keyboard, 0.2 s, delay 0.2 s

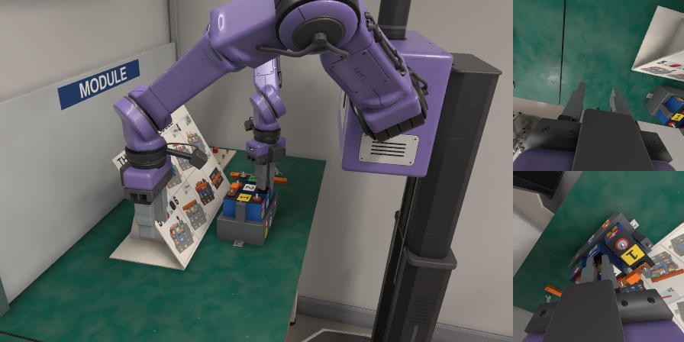R 35 498 955, 0 100 0, -76 -1 -65, 13. L -177 422 640, 0 100 0, 18 0 98, 46. Base. Camera 1435, 1 44 90, 100 -3 0

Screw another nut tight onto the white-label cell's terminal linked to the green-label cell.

R> a1 s1 e11 x6
